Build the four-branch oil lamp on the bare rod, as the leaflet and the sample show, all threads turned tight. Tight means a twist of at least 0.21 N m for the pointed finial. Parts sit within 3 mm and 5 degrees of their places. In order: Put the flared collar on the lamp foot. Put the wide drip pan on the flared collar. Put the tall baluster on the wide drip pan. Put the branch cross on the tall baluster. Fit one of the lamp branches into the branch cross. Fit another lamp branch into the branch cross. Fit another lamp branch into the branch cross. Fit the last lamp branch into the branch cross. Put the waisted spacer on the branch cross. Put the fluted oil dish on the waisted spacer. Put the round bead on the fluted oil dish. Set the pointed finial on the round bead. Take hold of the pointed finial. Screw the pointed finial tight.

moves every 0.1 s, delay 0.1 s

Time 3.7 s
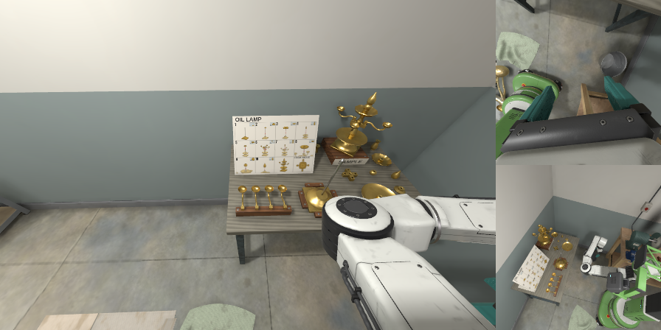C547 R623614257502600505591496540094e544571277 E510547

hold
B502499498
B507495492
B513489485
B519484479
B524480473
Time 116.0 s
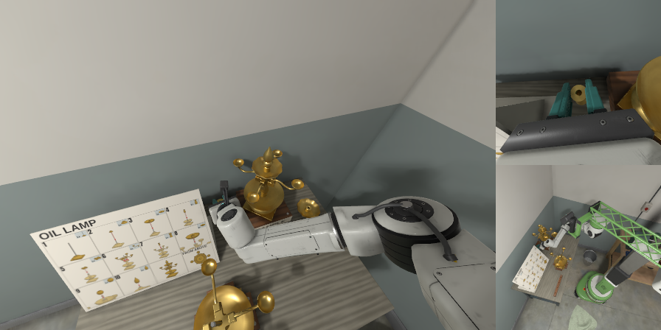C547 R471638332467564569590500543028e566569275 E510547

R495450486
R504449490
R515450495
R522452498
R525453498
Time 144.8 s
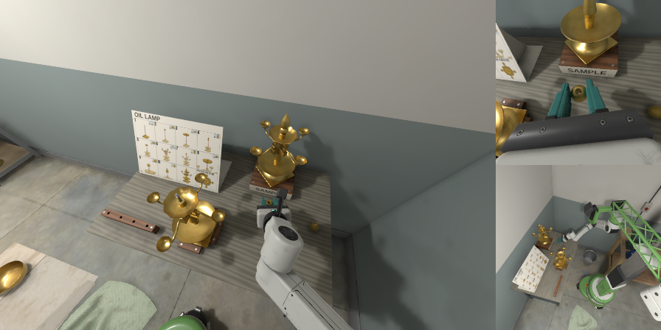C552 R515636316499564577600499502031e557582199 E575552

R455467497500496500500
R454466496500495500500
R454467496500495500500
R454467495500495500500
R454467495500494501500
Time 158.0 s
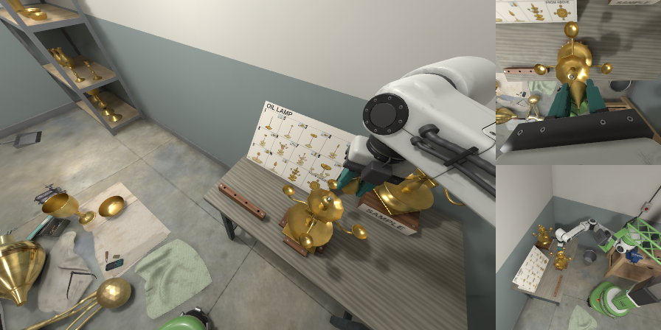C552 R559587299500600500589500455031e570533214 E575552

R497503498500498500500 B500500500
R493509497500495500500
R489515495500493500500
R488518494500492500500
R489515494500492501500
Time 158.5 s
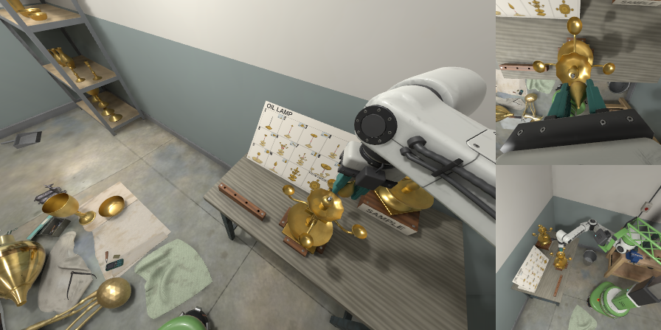C552 R556590298500600500592500460031e570535213 E575552

R492510496500494500500
R495505498500497500500
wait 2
R500499500
hold
R501500503
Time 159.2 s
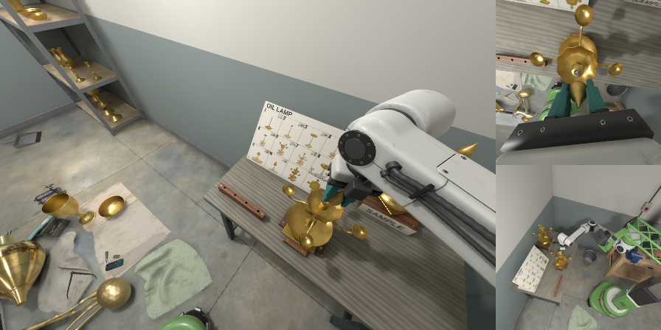C552 R553596296500600500595500468031e570538212 E575552

R503503509
R504505512
R503507510
R502507505
R501507502
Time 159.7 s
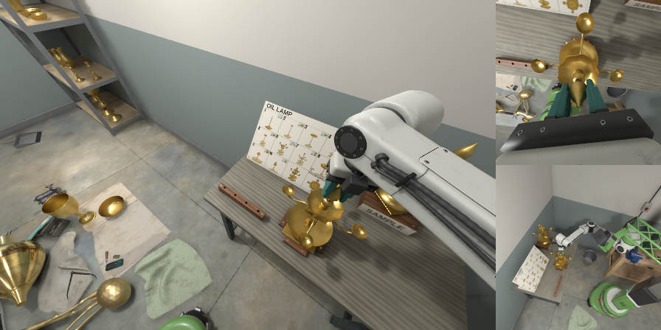C552 R554598300500600500595500468031e568540215 E575552

R500506500
R500506500
R500504500500512500500e500500500
R500502500500533500500e500500500
R500501500500550500500
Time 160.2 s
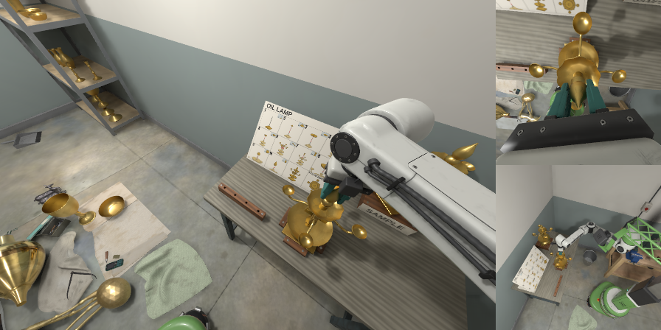C552 R555601301500600500593500463031e568541216 E575552

R500501500500556500500
R500501499500556500500e499508500
R500501499500556500500
R500501500500556500500e499506499
R500501500500557500500
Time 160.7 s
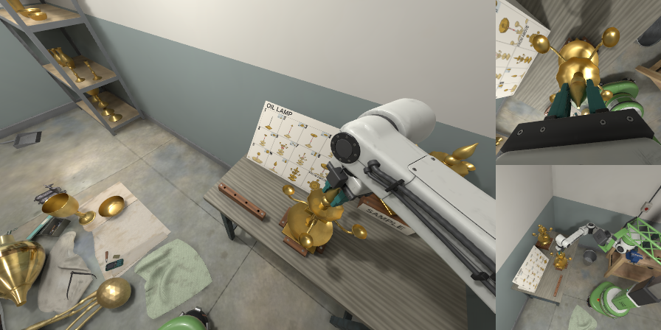C552 R555601301500600500524500403031e568544216 E575552

R500501500500557500500
R500501500500556500500e498509500
R500501500500556500500
R500501500500557500500
R500501500500557500500e498509500
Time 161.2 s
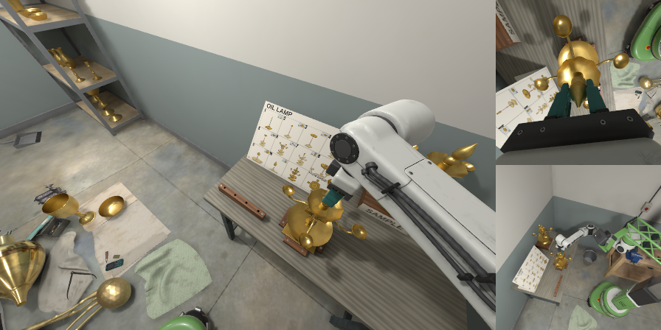C552 R555601300500600500424500435031e567548215 E575552

R500501500500556500500
R500501500500556500500
R500501500500557500500e496511502
R500501500500557500500
R500501501500557500500e498504501
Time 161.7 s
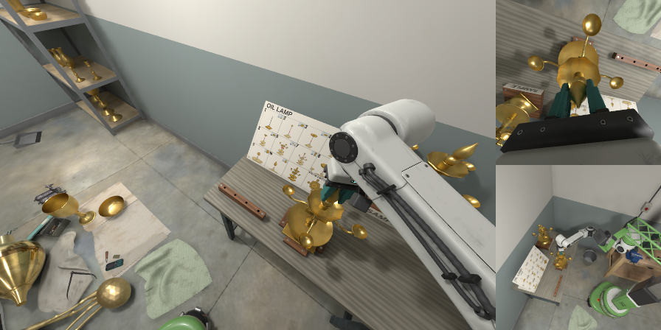C552 R554601300500600500402500520031e565553216 E575552

R500501501500556500500e501496500
R500501501500556500500
R500501500500557500500e498506500
R500501500500557500500e501497500
R500501500500556500500e501497501
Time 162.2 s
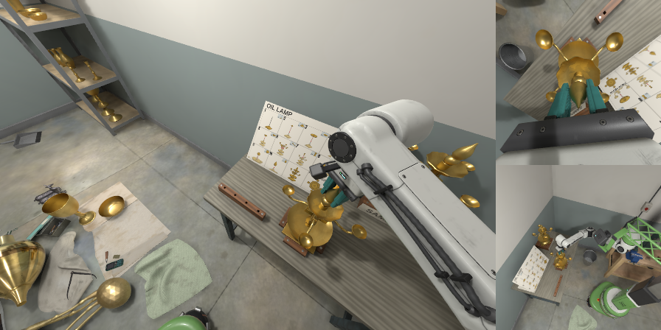C552 R554601301500600500474500597031e565555216 E575552

R500501500500556500500
R500501500500556500500e496511501
R500501500500556500500
R500501500500545500500e496509502
R500501500500523500500
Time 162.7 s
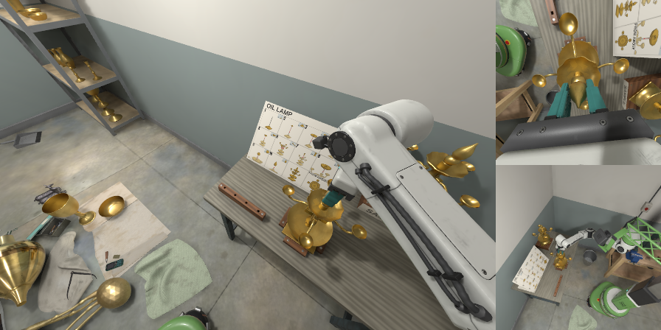C552 R554601301500600500567500575031e564557216 E575552

hold
hold
R500501500500500500513
hold
hold
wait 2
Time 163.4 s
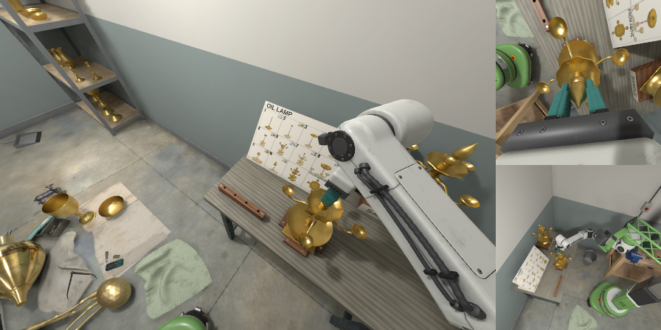C552 R554601301500600500575500566031e563558217 E575552

hold
R500500499500496500500
R500500499500477500500
R500500500500457500500e504490499
R500499500500446500500
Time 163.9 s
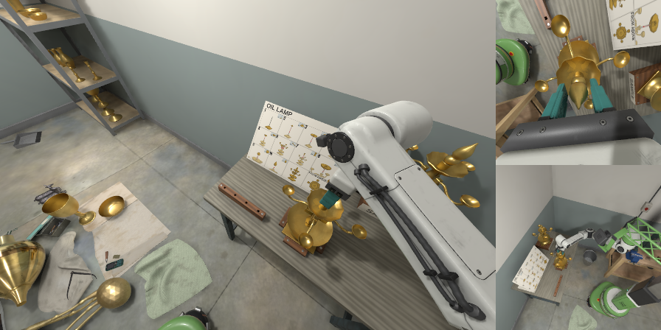C552 R554602301500600500566500575044e563558216 E575552

R500499500500444500500e505486499
R500500500500443500500
R500499500500443500500
R500500499500444500500e504488499
R500499499500444500500
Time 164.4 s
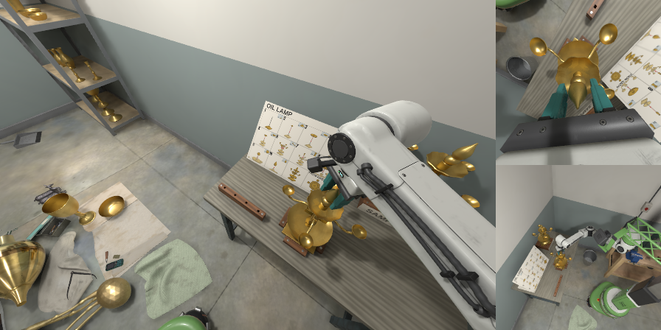C552 R554602301500600500483500599044e565552216 E575552

R500499500500443500500
R500499500500443500500
R500500500500444500500e502491501
R500500500500444500500
R500500500500444500500e502490500
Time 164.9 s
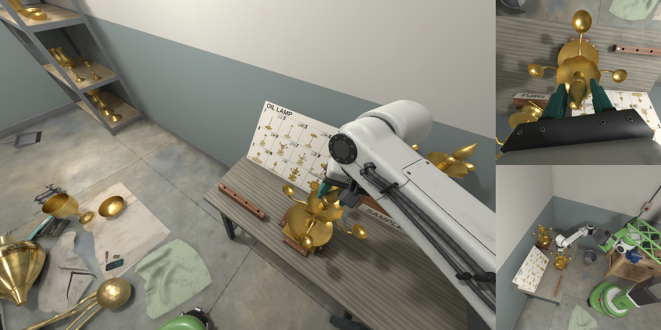C552 R554602301500600500404500528044e567547216 E575552

R500499500500443501500
R500499499500443500500
R500500500500444500500e501493501
R500500500500444500500
R500499500500443500500e501493500
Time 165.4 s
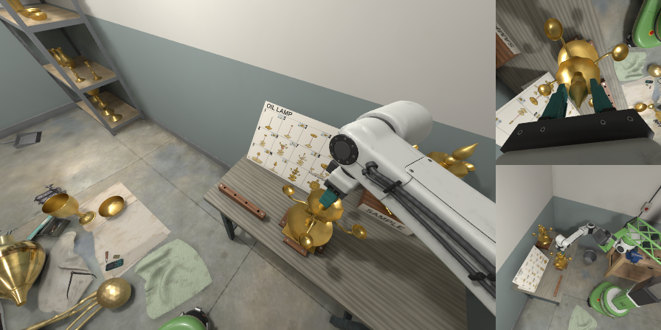C552 R554602301500600500425500433044e568544216 E575552

R500499499500443500500
R500499500500444500500e501492500
R500500500500444500500
R500500500500443500500
R500500499500443500500e501494499
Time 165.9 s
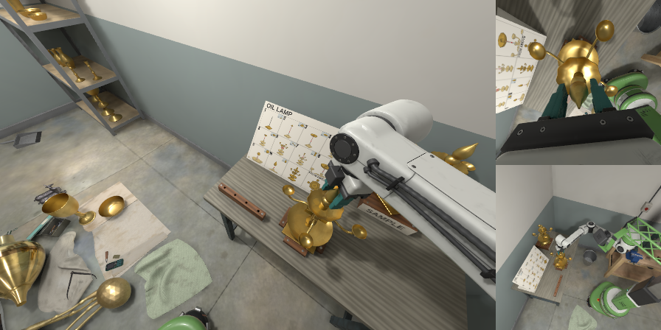C552 R555602301500600500517500401044e568540216 E575552

R500499500500444500500
R500499500501444500500
R499500500500443501500e501495498
R500500499500443500500
R500499500500447500460
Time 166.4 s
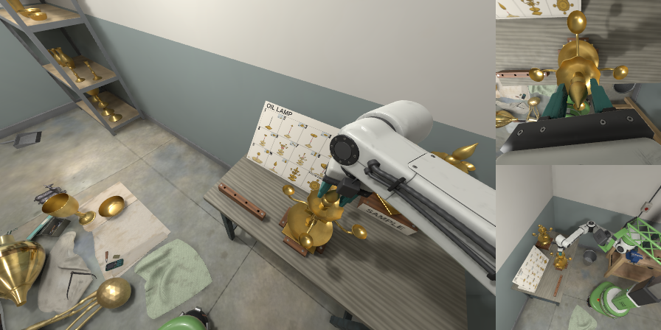C552 R555602301500600500589500454044e568538216 E575552

R500499500500466500460
R500500500500487500460
R500500500500498500460
hold
hold
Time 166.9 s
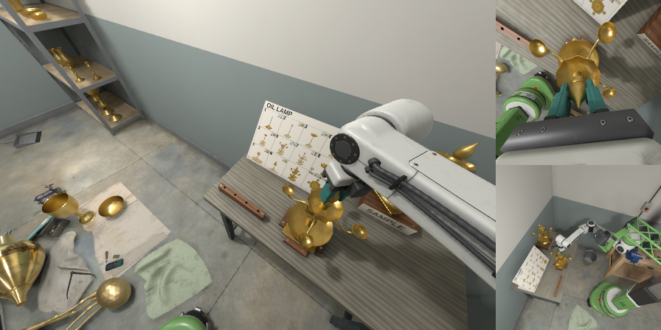C552 R554601301500600500599500513032e568537216 E575552

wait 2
R500500500500522500500e500498500
R500500500500544500500
R500500500500554500500
R500500500500554500500e500503499
R500500500500554500500
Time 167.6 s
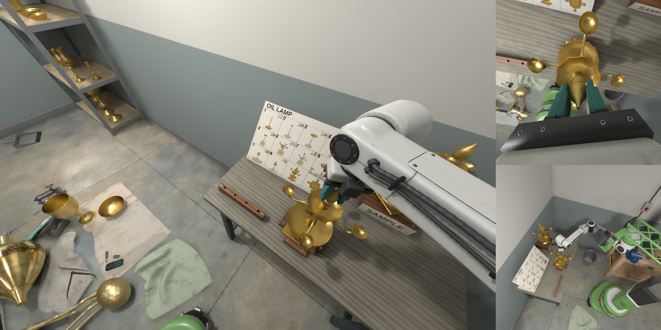C552 R554602301500600500593500464031e568538216 E575552

R500500500500554500500
R500500500500554500500e500504498
R500500500500555500500
R500500500500555500500
R500499500500554500500e500504499
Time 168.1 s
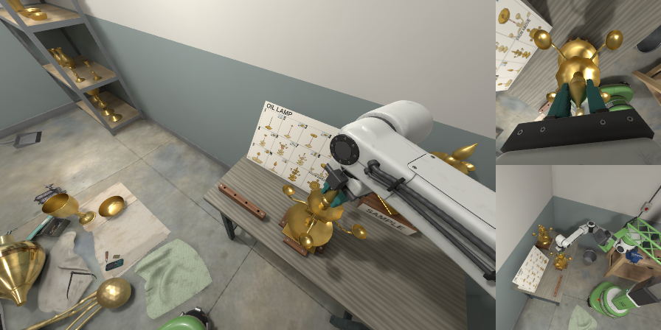C552 R554602301500600500533500406031e568540216 E575552

R500499500500554500500
R500499500500554500500
R500499500500555500500e499505500
R500499500500555500500
R500499500500554500500
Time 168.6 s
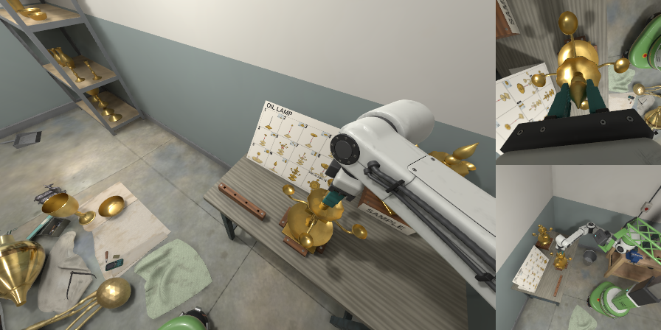C552 R554602301500600500432500426031e568543215 E575552

R500499500500554500500e499505501
R500499500500554500500
R500499500500554500500
R500499500499555500500e498506501
R500499500500555500500
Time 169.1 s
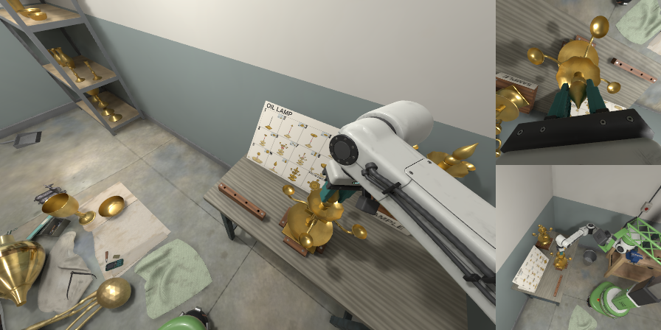C552 R554602301500600500401500514031e567547215 E575552

R500499500500554500500
R500499500500554500500e498507500
R500499500500555500500
R500499500500555500500
R500499500500554500500e497509501
